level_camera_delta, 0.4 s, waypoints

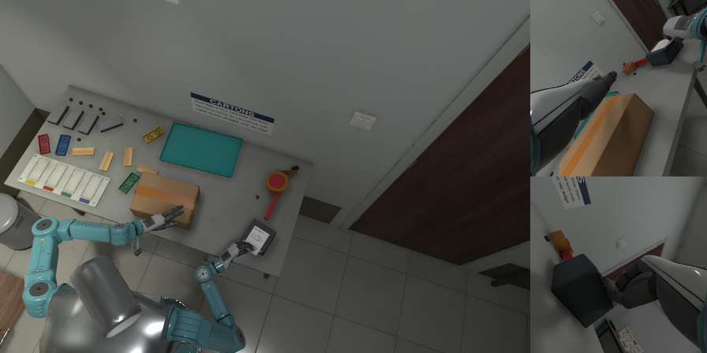R 68 1675 396, 83 50 25, 32 -79 52, 0, tips 16 43 124, 22 56 125, 4 52 124. L -293 1629 480, 25 95 19, -75 31 -58, 30, tips 56 -104 74, 27 -143 97, 5 -154 102. Base. Camera 1758, 7 91 40, 100 -8 0

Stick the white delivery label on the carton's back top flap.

R498456498500500500500t499503499i499495498m500498499 L500500500500500500499t500500500i500500500m500501501 B500500500
